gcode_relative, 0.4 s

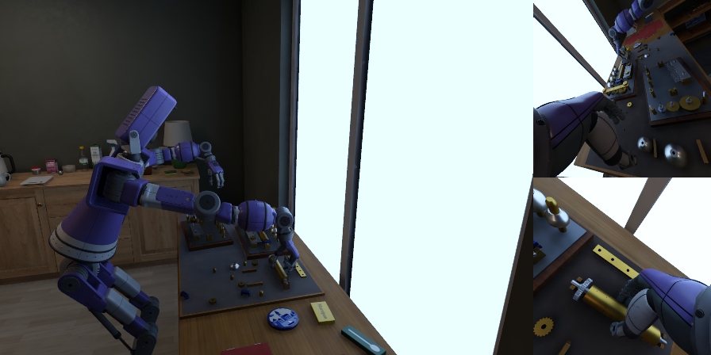R 638 -285 44, -50 0 -87, 87 0 -50, 36, tips 15 20 125, 24 72 125, 6 72 125, -10 40 66. L 471 429 196, 0 0 -100, -49 87 0, 62, tips 15 -8 125, 23 -85 125, 6 -85 125, -10 -40 66. Base. Camera 274 -1424 748, 25 93 -27, 97 -26 0

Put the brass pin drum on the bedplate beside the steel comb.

T1 G91 G1 X0.0 Y0.0 Z0.0 A0.0 B0.0 C0.0 S13.4
T1 M100 (thumb) 0.2 8.1 -1.3
T1 M100 (index) -0.3 -6.5 -0.7
T1 M100 (middle) 0.0 -5.3 -1.0
T1 M100 (ring) 0.0 0.5 -1.0
T2 G91 G1 X0.0 Y0.0 Z0.0 A0.0 B0.0 C0.0 S62.2
